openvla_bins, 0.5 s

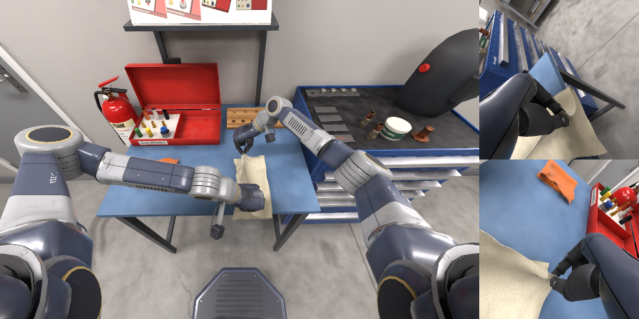R 14 -33 733, 0 62 79, -100 -5 4, 0, tips 14 41 124, 16 52 126, 6 45 63, -10 43 56, -22 42 51. L 34 164 583, 0 47 88, -100 1 -1, 0, tips 15 -42 126, 16 -54 126, 7 -45 63, -10 -43 56, -22 -42 51. Base. Head 0 52. Camera 1470, 0 -61 -79

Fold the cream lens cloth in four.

115 140 141 128 128 128 1 128 128 128 128 128 128 128 128 128 128 128 128 128 128 128 117 139 142 128 128 128 0 128 128 128 128 128 128 128 128 128 128 128 128 128 128 128 128 128 128 128 128
